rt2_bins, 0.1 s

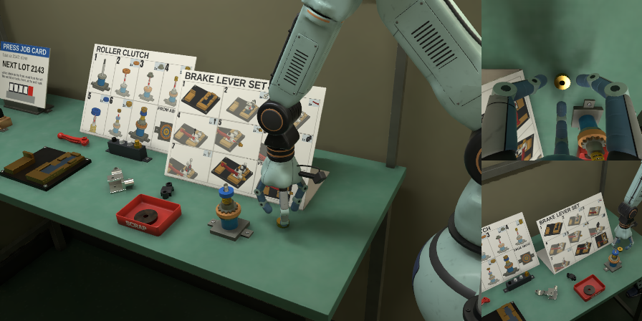R 400 59 41, 0 0 -100, 34 94 0, 52, tips 0 -34 146, 30 17 146, -29 17 146. Base. Camera -124 800 714, 56 -65 -50, -78 -62 -7

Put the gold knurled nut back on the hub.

0 128 128 123 128 128 128 177 128 128 128 128 128 128 128 128 128 128 128 128
